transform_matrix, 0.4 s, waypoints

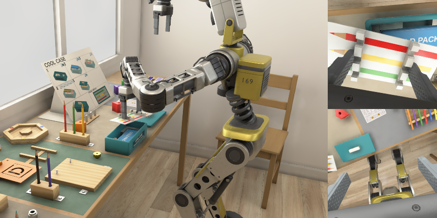R 402 -38 399, 0 0 -100, 0 -100 0, 110. L 344 315 99, -8 6 -99, 14 99 5, 85. Base. Camera -368 1476 654, 41 -84 -36, -89 -46 6
right matrix: 1.000 0.000 0.000 0.402 0.000 -1.000 0.000 -0.038 0.000 0.000 -1.000 0.399; gripper: 0.110
left matrix: -0.987 0.140 -0.079 0.344 0.135 0.989 0.064 0.315 0.087 0.052 -0.995 0.099; gripper: 0.085
base: 0.000 0.000 0.000

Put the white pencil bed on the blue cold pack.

left matrix: -0.987 0.140 -0.080 0.344 0.135 0.989 0.064 0.315 0.088 0.052 -0.995 0.099; gripper: 0.075
base: 0.054 0.006 0.207
